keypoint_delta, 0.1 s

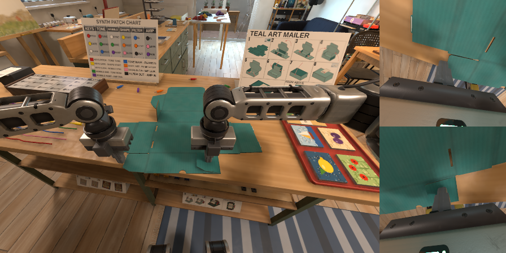R 59 382 244, 0 100 0, 100 0 -1, 0. L -219 386 244, 0 100 0, 100 0 0, 0. Base. Head -3 45. Camera 402, 0 71 71, 100 0 0

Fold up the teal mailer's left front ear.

R501507501500500500500500500 L510504501505500500496500500
